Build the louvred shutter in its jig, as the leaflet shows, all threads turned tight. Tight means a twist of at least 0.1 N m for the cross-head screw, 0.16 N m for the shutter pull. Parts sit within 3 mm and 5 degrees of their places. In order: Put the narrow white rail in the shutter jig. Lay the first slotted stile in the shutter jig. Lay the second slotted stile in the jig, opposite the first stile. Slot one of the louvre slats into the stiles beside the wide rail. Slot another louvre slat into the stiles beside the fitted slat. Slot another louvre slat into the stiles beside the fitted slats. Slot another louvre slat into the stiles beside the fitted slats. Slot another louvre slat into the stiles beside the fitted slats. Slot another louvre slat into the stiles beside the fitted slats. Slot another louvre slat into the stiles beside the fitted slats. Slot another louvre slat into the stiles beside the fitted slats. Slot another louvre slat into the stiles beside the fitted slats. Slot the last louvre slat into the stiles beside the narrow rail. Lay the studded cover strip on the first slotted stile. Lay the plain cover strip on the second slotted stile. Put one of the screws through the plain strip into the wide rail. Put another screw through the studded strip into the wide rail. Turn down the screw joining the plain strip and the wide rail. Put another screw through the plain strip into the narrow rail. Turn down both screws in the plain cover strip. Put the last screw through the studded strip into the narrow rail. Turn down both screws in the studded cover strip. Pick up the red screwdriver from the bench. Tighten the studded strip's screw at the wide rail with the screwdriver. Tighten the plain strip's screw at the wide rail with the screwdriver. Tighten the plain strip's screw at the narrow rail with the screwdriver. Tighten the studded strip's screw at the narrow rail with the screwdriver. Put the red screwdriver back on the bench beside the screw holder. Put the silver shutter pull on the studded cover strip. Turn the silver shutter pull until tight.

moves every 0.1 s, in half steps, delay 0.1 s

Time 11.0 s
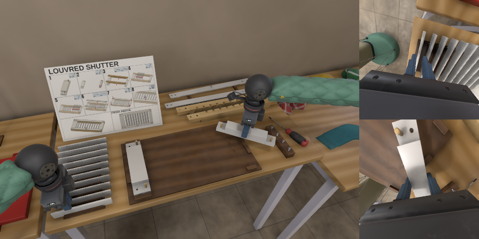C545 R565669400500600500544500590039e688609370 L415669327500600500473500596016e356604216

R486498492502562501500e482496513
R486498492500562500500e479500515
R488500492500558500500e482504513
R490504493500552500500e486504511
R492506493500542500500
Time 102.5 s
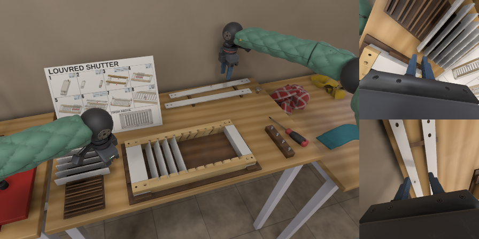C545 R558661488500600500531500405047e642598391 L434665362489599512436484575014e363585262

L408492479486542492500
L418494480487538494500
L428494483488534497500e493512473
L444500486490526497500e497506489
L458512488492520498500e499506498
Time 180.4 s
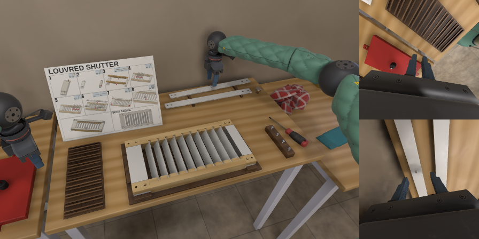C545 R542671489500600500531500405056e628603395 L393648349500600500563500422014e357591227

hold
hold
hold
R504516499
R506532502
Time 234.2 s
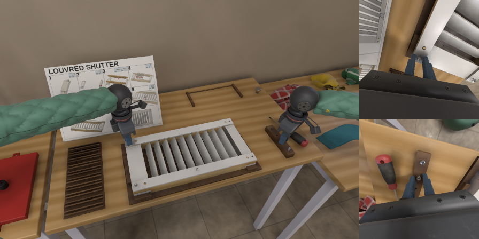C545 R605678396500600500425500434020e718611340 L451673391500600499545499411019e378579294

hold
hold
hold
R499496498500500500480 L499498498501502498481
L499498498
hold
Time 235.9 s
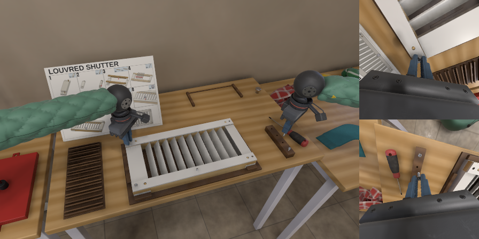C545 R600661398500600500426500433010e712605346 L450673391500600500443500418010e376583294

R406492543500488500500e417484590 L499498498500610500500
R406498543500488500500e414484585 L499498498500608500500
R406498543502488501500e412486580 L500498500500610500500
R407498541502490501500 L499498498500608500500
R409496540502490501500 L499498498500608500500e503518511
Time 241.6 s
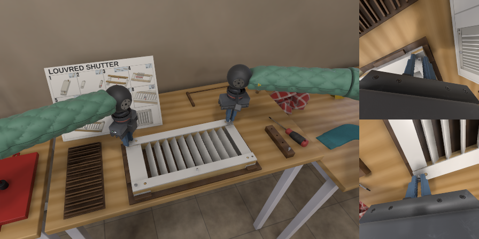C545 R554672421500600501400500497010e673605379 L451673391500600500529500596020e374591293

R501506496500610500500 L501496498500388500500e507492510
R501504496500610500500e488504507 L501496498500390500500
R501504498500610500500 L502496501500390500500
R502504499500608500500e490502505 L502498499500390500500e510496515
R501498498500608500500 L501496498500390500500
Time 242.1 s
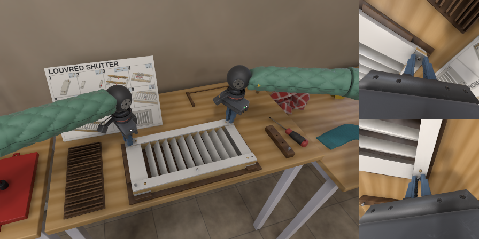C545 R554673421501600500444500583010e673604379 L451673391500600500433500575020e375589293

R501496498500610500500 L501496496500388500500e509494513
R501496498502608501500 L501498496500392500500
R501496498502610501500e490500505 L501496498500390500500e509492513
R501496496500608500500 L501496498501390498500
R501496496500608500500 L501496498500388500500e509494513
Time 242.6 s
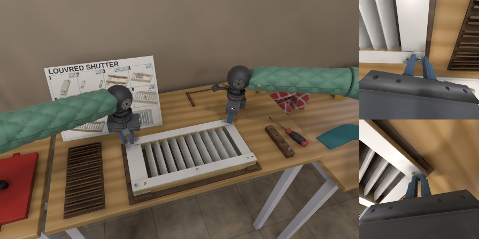C545 R554673421500600500540500592010e673604379 L451673391500600500402500482020e376586294

R501496498500608500500e488500507 L499500496500388500500e511492514
R501496498500606500500 L501496498500392500500
R501498498500610500500 L501496498500390500500e509494513
R501498498500610500500 L501498498500390500500
R501498496501608498500e488498507 L501498498500390500500e511492514
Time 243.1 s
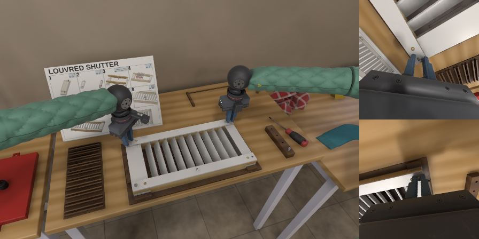C545 R554673421500600500599500516010e673603379 L451673391500600499464499407020e377582294

R501498498501608498500 L501498498500388500500
R501498498500608500500 L501496498502390501500e513488514
R501498498500608500500 L501496498502414501500
R501498498500608500500e488498507 L501496498500458500500
R501498498500608500500
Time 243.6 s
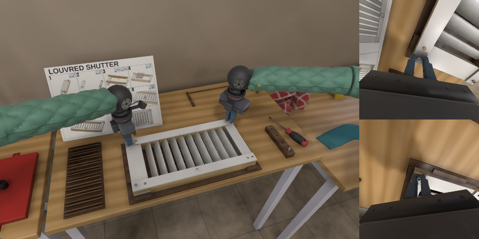C545 R554673421500600500567500426010e673602379 L451673391500600500550500413020e378578294

R499498498500610500500
R501498498500586500500 L501498498500500500500
R501498498500544500500
hold
hold
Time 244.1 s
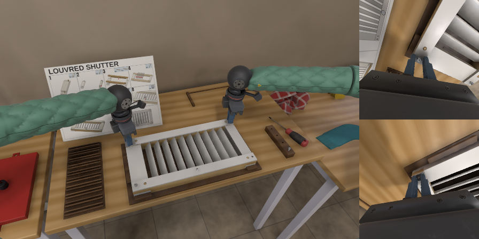C545 R554673421500600500504500400010e673602379 L451673391500600500551499414020e378578294

hold
R501498498500500500510 L501496498500500500480
hold
hold
hold
R499498498500492500500e488498507 L501498498502508501500
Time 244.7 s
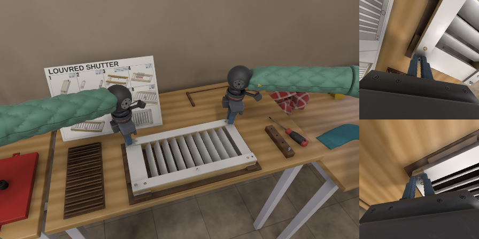C545 R554673421500600500504500400020e673602379 L451673391500600499551499414010e378578294

R499498498500454500500e488500507 L501498498502546501500
R499498498500414500500 L501498498500586500500
R501498498500396500500 L501498498500604500500e502520513
R501498498500390500500 L501498498500610500500
R501498498500390500500e490508505 L501498498500610500500e500522513
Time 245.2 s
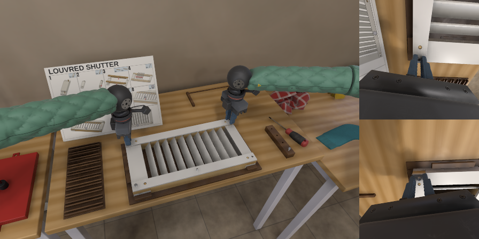C545 R554673421500600500554500416020e673602379 L451673391500600500500500400010e377581294

R501498498500388500500 L501498498500610500500
R499498496500390500500 L501498498500608500500e501518511
R501498496500388500500 L501498498500610500500
R501498498500388500500e490506505 L501498498500612500500e503516511
R501498498500390500500 L501498498500610500500
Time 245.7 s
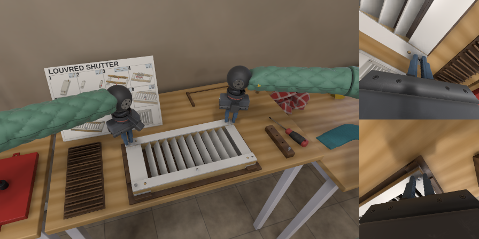C545 R554673420500600500600500502020e673603379 L451673391500600500415500447010e376585294

R501498498498388499500 L501498498500612500500e503516511
R501498498498390499500 L501498498500608500500
R501498498500390500500e490506505 L501498498500610500500e501518511
R501498498500390500500 L501498498500610500500e503514511
R501498496500390500500 L501498498500610500500
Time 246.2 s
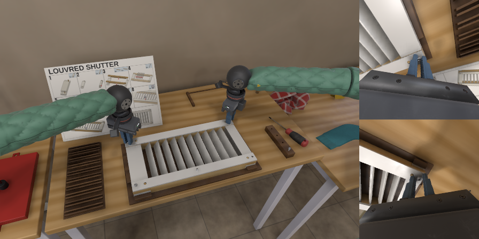C545 R554673421500600500551500586019e673603379 L450673391500600500410500544010e375588293

R501498498499388502500 L502498499500612500500e503516511
R502498499500388500500 L502498499500612500500
R502498499500390500500e490504505 L502498499500610500500e503516511
R501498498500388500500 L501498498500612500500e505512512
R501498498500388500500 L501498498500612500500
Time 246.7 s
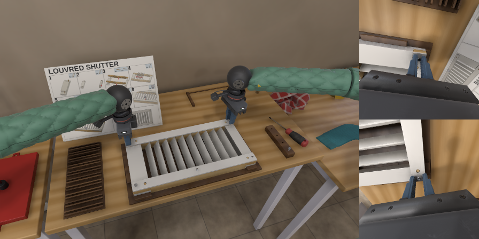C545 R554673421500600500454500589020e673604379 L451673391500600500490500599010e375590293

R501498496500390500500 L501498498500610500500e502514509
R501498498500390500500 L501498498500610500500
R501498498500388500500e490506507 L501498498500612500500e505512512
R501498498500390500500 L501498498500610500500
R501498498500390500500 L501498498500608500500e505512512
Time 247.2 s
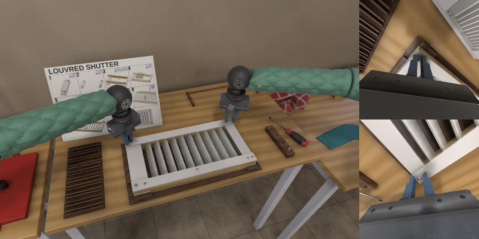C545 R554673421500600500400500506020e674605379 L451673391500600500580500560010e374592293

R501498498500388500500 L501498496500610500500
R501498498500390500500e490504507 L501498496500608500500e504512509
R501498498500398500500 L501498498500602500500
R501498498500436500500 L501498498500564500500
L501498498500526500500
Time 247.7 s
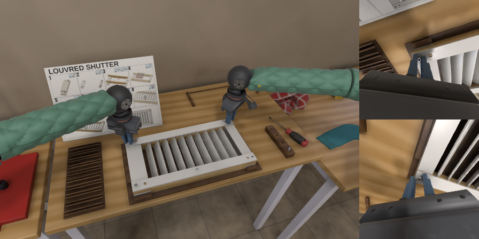C545 R554673421500600500441500419020e674605379 L451673391500600500594500466010e374594293

hold
hold
R499498498500500500480 L501498498500500500510
hold
hold
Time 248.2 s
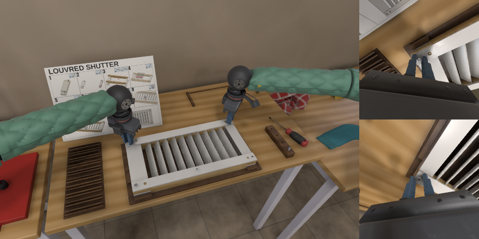C545 R554673421500600500450500413011e674606379 L451673391500600500590500455020e374595293

hold
R501498498500508500500 L501498498500492500500
R501498498500546500500 L501498498500454500500e505498510
R501498498500586500500 L499498498500414500500
R501498498502606501500e490500505 L501498498500394500500e509496513
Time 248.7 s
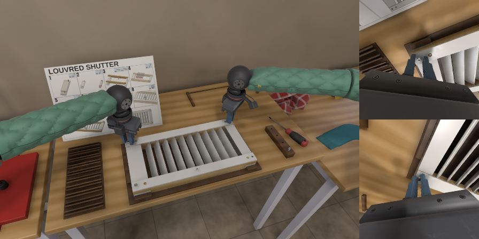C545 R554673420500600500432500427010e674606379 L451673391500600500597500477020e374595293

R501498498500610500500 L501498498500390500500
R501498498500612500500 L501498498500388500500e505498510
R501498498500610500500 L501498498500390500500
R501498498500610500500e490500507 L501498496500390500500e507494510
R501498498500610500500 L501498496500390500500
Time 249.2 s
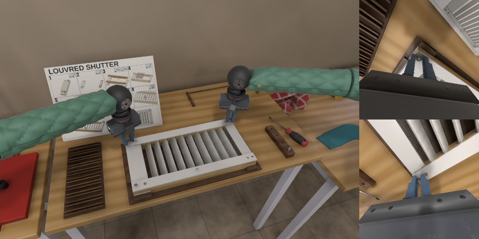C545 R554673421500600500402500520010e674605379 L451673391500600500571500571020e374593293

R501498498500610500500 L501498498500392500500e509496513
R501498498500610500500 L501498498500392500500
R501498498501612498500e488500507 L501498498500388500500e509494513
R501498498500610500500 L501498498500390500500
R501498498500610500500e488498507 L502498499500390500500e510494515
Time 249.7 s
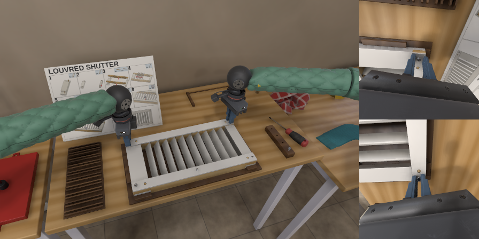C545 R554673421500600500465500594010e673604379 L450673391500600500478500598020e375590293

R502498499501612498500 L501498498500388500500
R502498499501610498500 L501498498500390500500e510496515
R501498498500610500500 L501498498500390500500
R501498498500610500500e490502505 L502498499500392500500e510496515
R501500496500612500500 L501498498500390500500
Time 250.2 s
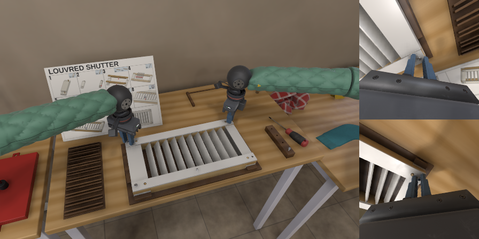C545 R554673421500600500561500579010e673604379 L451673391500600500405500532020e375588294

R501500496500612500500 L499498498500388500500e509494513
R501500496500610500500 L499498498500390500500
R501500496498612499500e488500507 L501498498500388500500e512492516
R499500496498612499500 L501498498500388500500
R499500496500610500500 L501498496500390500500e512494516
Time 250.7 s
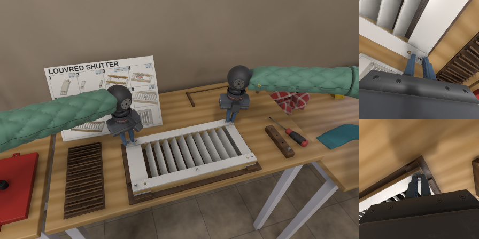C545 R554673421500600500599500488010e673603379 L451673391500600500423500436020e376584294

R499500496500612500500 L499498498500390500500
R499500496498610499500e488500507 L499498498500390500500e511492514
R499500498500610500500 L499498498500390500500
R499500498500610500500 L501498498500390500500e511490514
R499500498500604500500 L501498498500396500500
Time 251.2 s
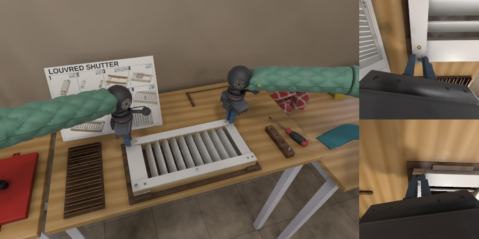C545 R554673421500600500542500409010e673602379 L451673391500600500514500401020e377581294

R501500498500566500500 L501498498500436500500
L501498498500474500500
L499498498
hold
R499500498500500500510 L501498498500502500480
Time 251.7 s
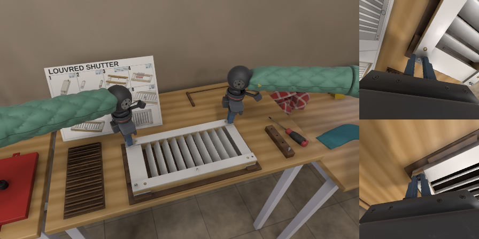C545 R554673421500600500503500400010e673602379 L451673391500600500552500414020e378579294

L501498498
hold
hold
hold
hold
R501500498500492500500 L501498498500506500500
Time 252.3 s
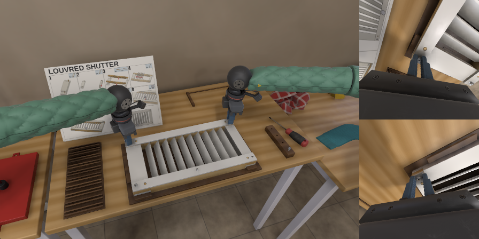C545 R554673420500600500503500400019e673602379 L451673391500600500551499414010e378579294

R501500498500454500500e490502505 L501498498500544500500e505508512
R501500498500412500500 L501498498500586500500
R499500498500390500500 L501498498500606500500e499522510
R501500498500388500500 L501498498500608500500e501518511
R499500498500388500500 L501498498500612500500
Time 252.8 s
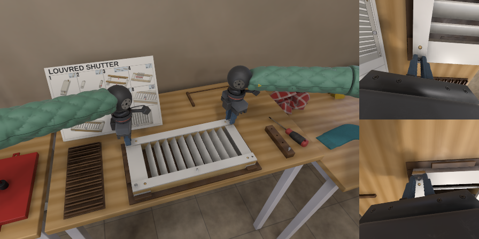C545 R554673421500600500561500421020e673602379 L451673391500600500491500400010e377582294

R501500498498390499500e490508507 L501498498500612500500e501520511
R501500498498388499500 L501498498500612500500
R501500496500390500500 L501498498500608500500e501518511
R499500496499390502500 L501498498500608500500
R499500496500390500500e490508507 L501498498500610500500e503516511
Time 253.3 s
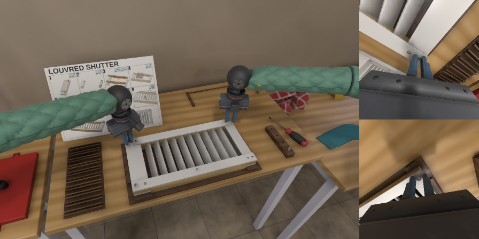C545 R554673421500600500600500501019e673603379 L451673391500600500415500447010e376585294

R501500498500388500500 L501500498500612500500
R501500498500386500500 L501500498500612500500e506512514
R501500496498386499500e492510506 L501500498500612500500
R503500497498388499500 L501500498500610500500
R502500499500388500500e488506507 L501500498500612500500
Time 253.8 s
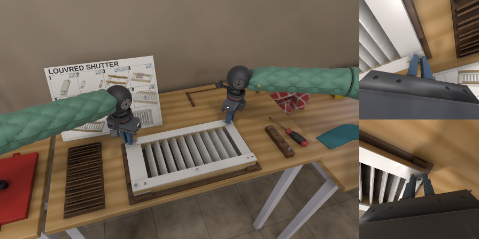C545 R554673420500600500552500586019e673604379 L451673391500600500410500543010e375587294

R500500500500388500500 L502500499500612500500
R497500497500390500500 L502500499500610500500e503518511
R499500498500390500500 L502500499500610500500
R501500496500386500500e490506505 L502500499500612500500e505512512
R502500499500390500500 L501500498500610500500
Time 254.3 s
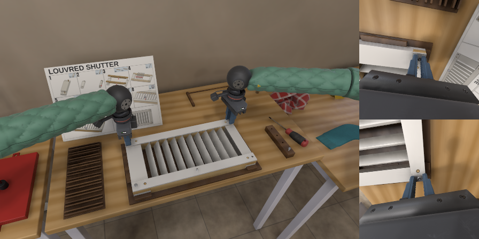C545 R554673421500600500453500588019e673605379 L450673391500600500491500600010e374591293

R502500499500388500500 L501500498500612500500e505512512
R502500499500390500500 L501500498500610500500
R502500499500390500500e490504505 L501500498500610500500e502514509
R502500499500388500500 L501500498500612500500
R500500500500388500500 L501500498500612500500e505510512
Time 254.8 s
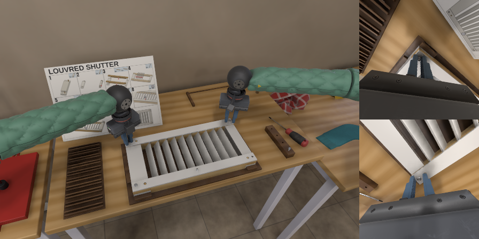C545 R554673420500600500400500506020e674605379 L451673391500600500580500560010e374593293

R500500500500388500500 L501500498500612500500
R499500498500390500500e490506505 L501500498500610500500e505512512
R501500498500396500500 L501500498500602500500
R501500496500436500500 L501500498500564500500
R501500498500476500500
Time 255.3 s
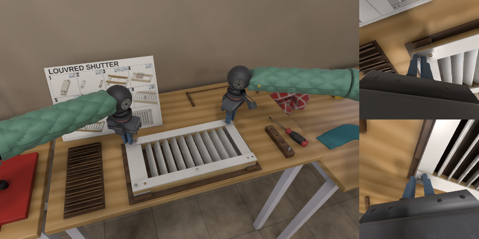C545 R554673421500600500442500419019e673606379 L451673391500600500594500465010e374595293

hold
hold
R501500498500502500480 L501500498500500500510
hold
hold
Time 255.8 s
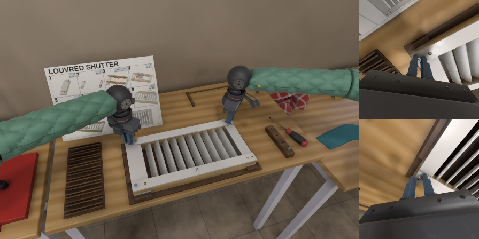C545 R554673421500600500451500413013e674606379 L451673391500600500589500455010e374595293

hold
R501500498500508500500 L501500496500490500500
R501500498500546500500 L501500496500454500500e505500510
R501500498500586500500 L501500498500414500500
R501500498500610500500e490500505 L501500498500390500500e505496510
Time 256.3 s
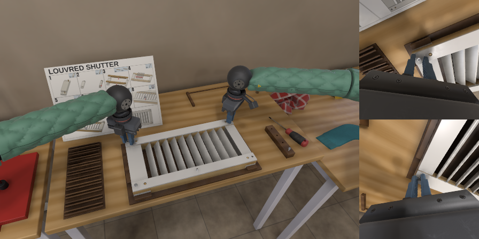C545 R554673421500600500433500426010e674606379 L451673391500600500597500476020e374595293

R501500498500612500500 L501500498500388500500
R501500498500612500500 L501500498500390500500e505498510
R501500498500612500500 L501500498500390500500e505498510
R501500498500612500500 L501500496500390500500e509496513
R501500498500612500500e488502507 L501500496500390500500
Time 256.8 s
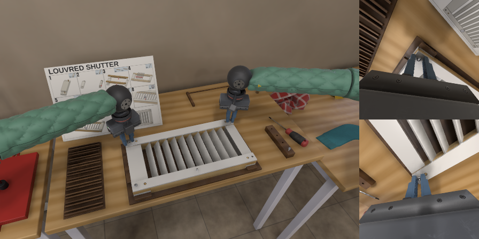C545 R554673421500600500402500518010e674605379 L450673391500600500571500570020e374593293

R501500498500612500500 L503500497500390500500
R501500498500614500500e488500507 L502500499500388500500e505498510
R501502498500610500500 L500500500500390500500
R501502498501610498500 L498500499500390500500e509496513
R501502498500612500500 L501500498500390500500
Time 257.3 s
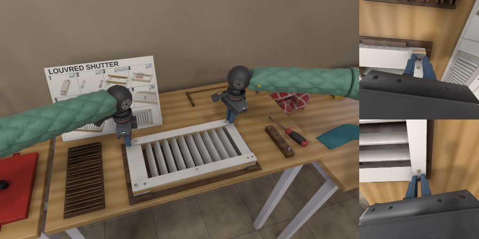C545 R554673421500600500464500593010e673604379 L451673391500600500478500598020e375591293

R501502498500612500500e490500505 L499500498500388500500e509494513
R501502498500614500500 L501500498500388500500
R501502498500612500500 L501500498500390500500e509496513
R501502498500612500500 L502500499500388500500
R501502498500610500500e488500507 L502500501500388500500e509494513
